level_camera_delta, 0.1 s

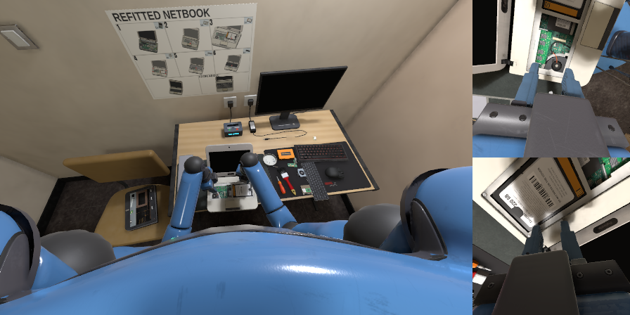R 45 814 326, -4 100 3, -94 -4 34, 30. L -111 755 268, 20 98 -1, 13 -3 -99, 38. Base. Head -5 60. Camera 1614, 0 87 50, 100 0 0

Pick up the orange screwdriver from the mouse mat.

R530499497500540501500 L507476501502501481495 B500500500
